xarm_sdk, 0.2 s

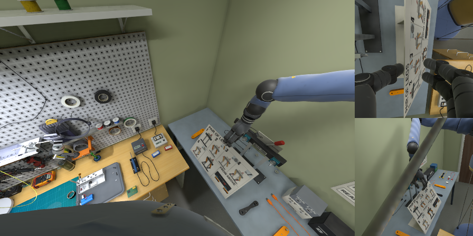R 614 -169 328, -11 10 -99, -73 67 15, 36, tips 0 -31 176, 15 28 178, -15 28 178. Base. Camera 133 18 958, 65 22 -73, 32 -95 -1
arm.set_servo_cartesian([613.6, -169.4, 327.6, 171.4, -0.4, -132.4])
arm.set_gripper_position(203)
arm.move_thumb(0.0, -30.7, 176.0)
arm.move_index(15.2, 28.1, 177.9)
arm.move_middle(-15.2, 28.0, 177.9)
base.move(0.0, 0.0, 0.0)

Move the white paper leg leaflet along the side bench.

arm.set_servo_cartesian([613.9, -171.5, 323.4, 172.0, 0.2, -131.3])
arm.set_gripper_position(221)
arm.move_thumb(0.0, -32.7, 176.7)
arm.move_index(15.2, 30.2, 178.5)
arm.move_middle(-15.2, 30.1, 178.5)
base.move(0.1, 0.0, 0.0)
